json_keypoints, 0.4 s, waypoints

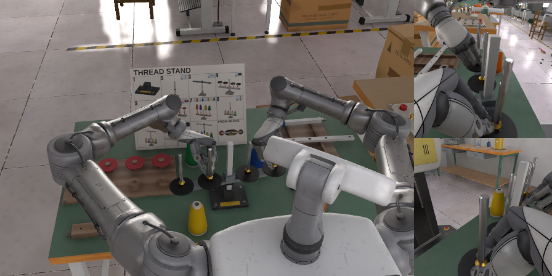R 572 -109 118, -48 -20 -85, -38 93 0, 5, tips 16 33 133, 17 60 135, 7 47 74, -11 44 65. L 565 99 123, -59 -14 -79, -24 97 0, 0, tips 17 -43 135, 18 -55 136, 7 -47 74, -11 -44 66. Base. Camera -358 210 1028, 76 -9 -64, -12 -99 -1
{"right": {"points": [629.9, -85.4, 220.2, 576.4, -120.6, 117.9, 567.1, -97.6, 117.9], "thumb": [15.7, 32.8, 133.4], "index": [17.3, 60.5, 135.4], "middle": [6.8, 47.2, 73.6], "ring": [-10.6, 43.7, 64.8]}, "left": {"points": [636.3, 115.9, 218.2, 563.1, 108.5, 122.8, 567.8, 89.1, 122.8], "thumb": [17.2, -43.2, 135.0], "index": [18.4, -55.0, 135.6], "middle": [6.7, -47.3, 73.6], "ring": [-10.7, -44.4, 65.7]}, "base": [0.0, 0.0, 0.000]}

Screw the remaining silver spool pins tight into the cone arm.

{"right": {"points": [634.1, -94.4, 222.1, 575.2, -119.3, 120.1, 570.5, -99.9, 120.0], "thumb": [18.7, 64.3, 120.4], "index": [24.4, 25.5, 116.4], "middle": [6.8, 47.3, 68.8], "ring": [-10.6, 45.3, 60.8]}, "left": {"points": [630.8, 114.0, 214.4, 557.1, 106.6, 119.5, 561.8, 87.2, 119.4], "thumb": [21.8, -78.1, 118.5], "index": [24.7, -22.6, 117.8], "middle": [6.7, -47.1, 71.9], "ring": [-10.7, -45.2, 63.8]}, "base": [0.1, 0.0, 0.000]}
